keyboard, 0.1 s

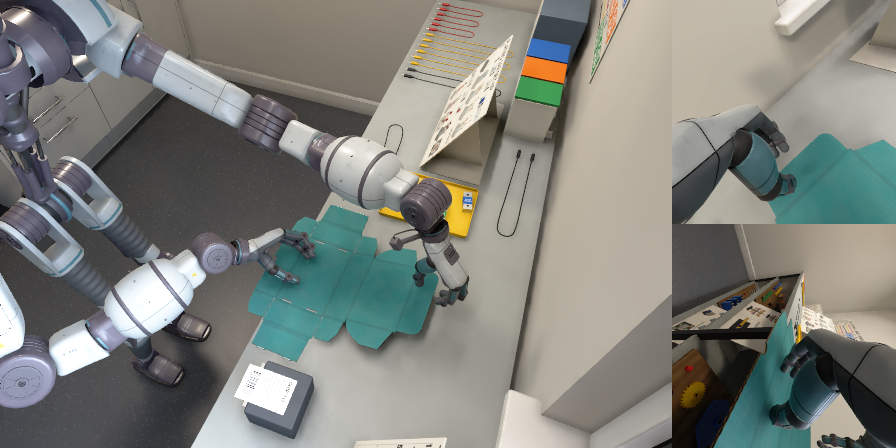R -110 1076 699, 74 63 -25, 39 -9 92, 60, tips 20 18 153, 30 97 155, 5 98 155. L 212 991 575, -18 98 10, -79 -21 58, 40, tips 21 -28 153, 30 -88 155, 6 -88 154. Base. Camera 1878, -1 79 61, 100 1 0

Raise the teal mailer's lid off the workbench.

R> index 0 1 -1 L> f2 q1
